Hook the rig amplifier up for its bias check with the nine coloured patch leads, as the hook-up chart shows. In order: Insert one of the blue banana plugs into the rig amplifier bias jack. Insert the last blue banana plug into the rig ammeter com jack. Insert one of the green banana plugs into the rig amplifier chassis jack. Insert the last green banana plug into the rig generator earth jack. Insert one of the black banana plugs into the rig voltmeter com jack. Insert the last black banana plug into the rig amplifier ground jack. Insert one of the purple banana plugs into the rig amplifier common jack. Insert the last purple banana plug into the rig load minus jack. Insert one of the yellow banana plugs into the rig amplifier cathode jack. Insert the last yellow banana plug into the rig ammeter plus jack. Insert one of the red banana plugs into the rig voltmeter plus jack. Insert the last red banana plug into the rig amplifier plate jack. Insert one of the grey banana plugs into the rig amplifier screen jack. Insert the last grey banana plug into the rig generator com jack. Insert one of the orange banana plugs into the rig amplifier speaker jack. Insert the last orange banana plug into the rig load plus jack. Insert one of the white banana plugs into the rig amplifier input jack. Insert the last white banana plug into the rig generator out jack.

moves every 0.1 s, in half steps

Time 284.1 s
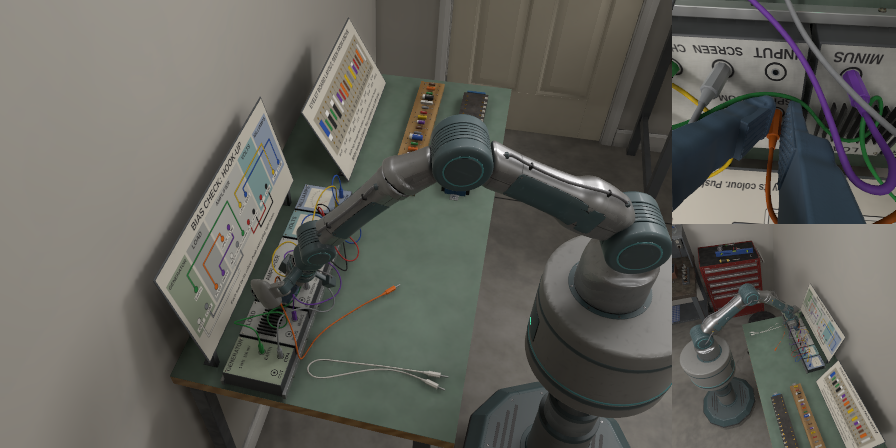C548 R453820484464592514450494413010e548696470

R504494499500500500505
hold
hold
R502494502
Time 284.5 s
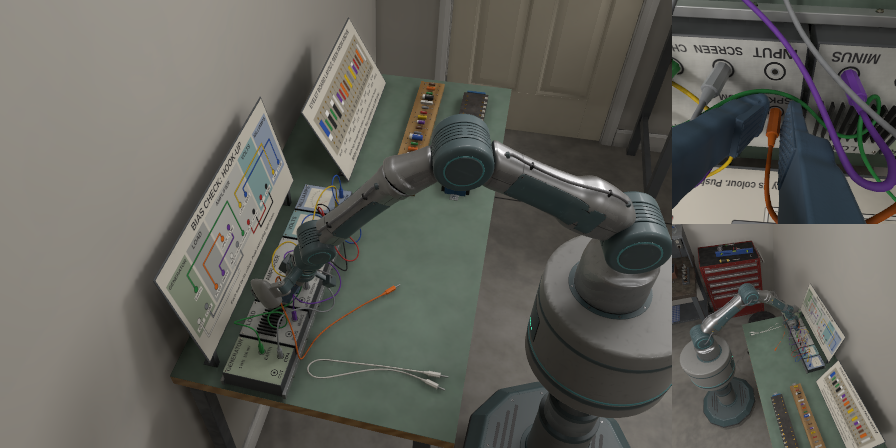C548 R453819484464592514450494413015e548696470

R508476499
R514454496
R523430490502496500500
R530416487505492495509
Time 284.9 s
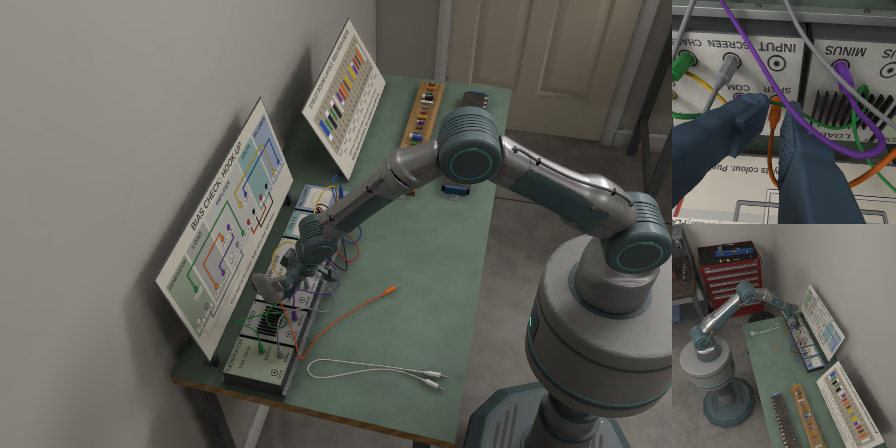C548 R455814484464592514451494413015e551690469

R532416487510484488500
R535430489516476483500
R542446494517472479500
R548454497516472475500
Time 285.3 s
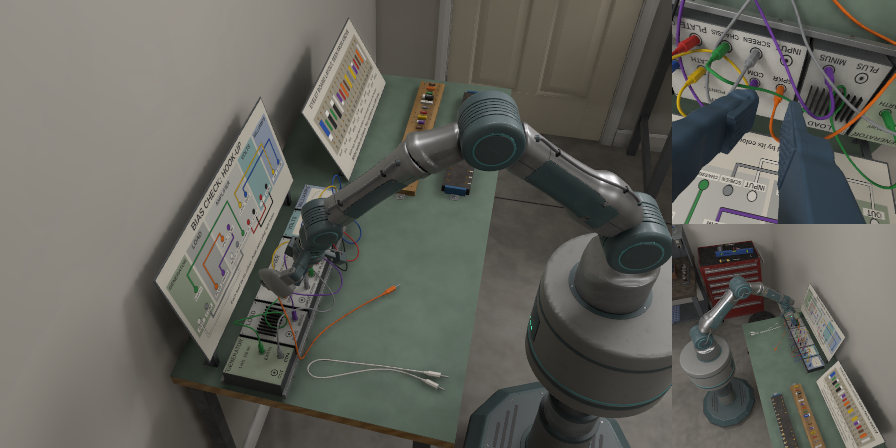C548 R462798481471594519465507407024e559680467

R557468503516474471500
R560484509516476469500
R561500515515478467500
R559506517513480468500
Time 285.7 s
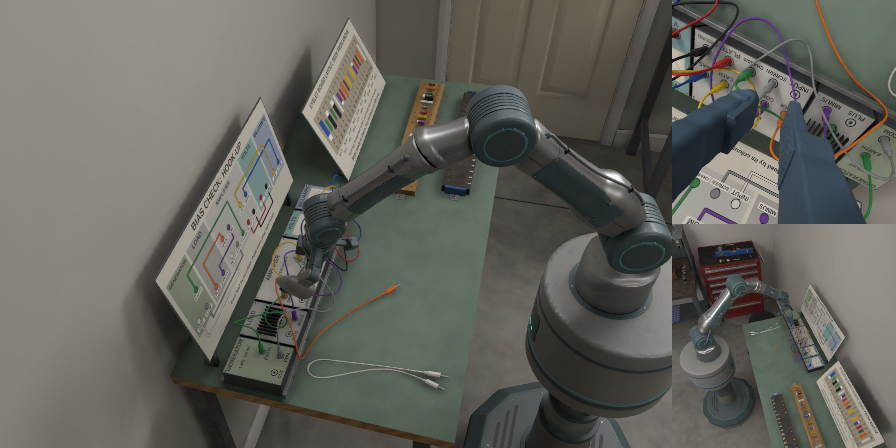C548 R473794482486596525485523404024e561678465

R560512519511480466500
R558512519511480466500
R555514518511482466500
R555514516509482464500
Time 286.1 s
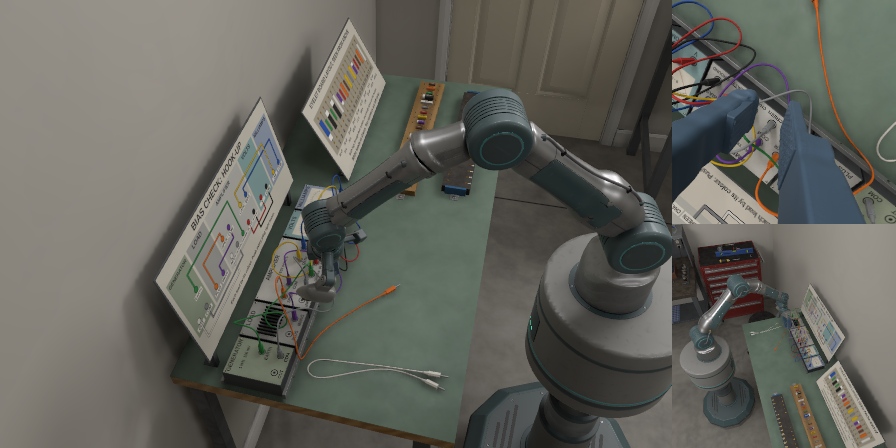C548 R485797485504595532505532405024e560679464

R555514518509482464500
R554514520507482465500
R553514518506482463500
R553514516506484463500
